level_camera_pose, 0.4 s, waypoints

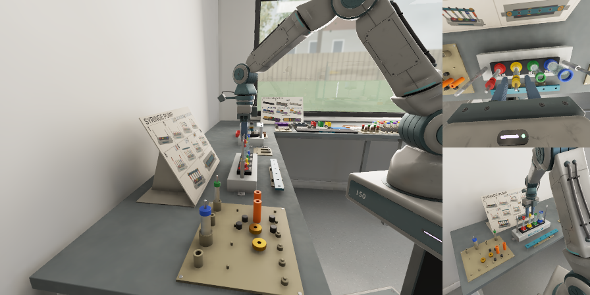R 87 172 782, 1 100 0, 16 0 99, 35. Camera 338, 0 26 96, 100 1 0
R522543446501600500516500599035

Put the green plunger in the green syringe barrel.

R521534445
